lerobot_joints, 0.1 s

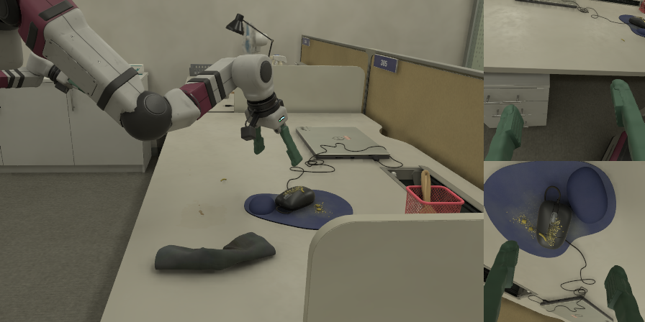R joints 17 40 93 37 -86 12, 501 -443 137, 40 -3 -91, 8 100 0, 99. L joints 13 44 65 -76 69 -60, 494 308 173, 49 -71 -50, -63 -69 36, 100. Torso joints 779. Camera -264 -992 435, 72 62 -32, 65 -76 2
{"right_j1.pos": 17.5, "right_j2.pos": 40.2, "right_j3.pos": 93.1, "right_j4.pos": 36.7, "right_j5.pos": -85.6, "right_j6.pos": 11.6, "right_grip.pos": 99, "left_j1.pos": 12.9, "left_j2.pos": 44.3, "left_j3.pos": 64.8, "left_j4.pos": -76.3, "left_j5.pos": 68.8, "left_j6.pos": -59.7, "left_grip.pos": 100, "t1.pos": 779.0}

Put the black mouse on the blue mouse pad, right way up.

{"done": true}
